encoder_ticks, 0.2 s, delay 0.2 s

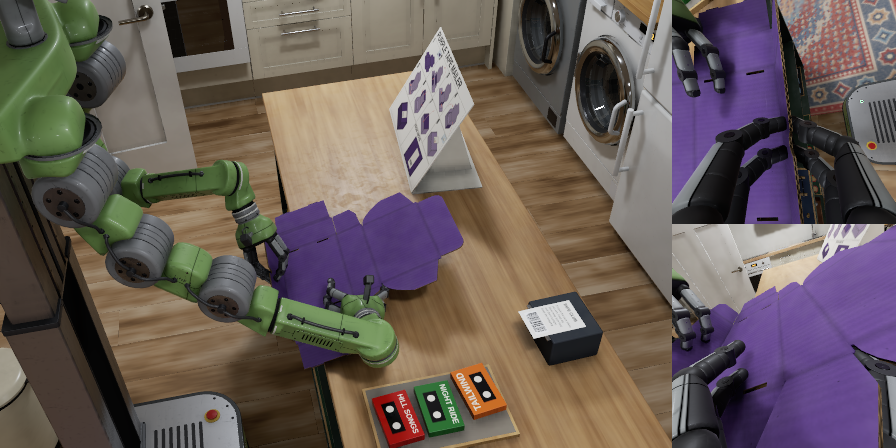R joints 16 27 19 24 106 -120 29, 557 -82 908, -1 93 -36, 97 -7 -21, 90, tips 18 -51 147, 18 55 146, -18 51 147, -18 -52 146. L joints -21 -42 52 92 46 -91 35, 395 8 907, 28 -47 -84, -92 13 -38, 0, tips 19 9 144, 18 -3 142, -18 -1 141, -18 12 144. Torso joints 787. Base. Camera 366 -1218 2112, 11 75 -66, 98 -19 -5
2229,2355,2261,2321,3257,680,2380,90,18,-51,147,18,55,146,-18,51,147,-18,-52,146,1812,1574,2635,3100,2577,1010,2441,0,19,9,144,18,-3,142,-18,-1,141,-18,12,144,787,0,0,2048

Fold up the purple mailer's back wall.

2232,2296,2264,2414,3244,689,2239,87,18,-51,147,18,51,147,-18,52,146,-18,-49,146,1812,1559,2669,3077,2577,1013,2433,0,18,-15,128,18,29,117,-18,22,126,-18,-24,121,785,0,0,2048
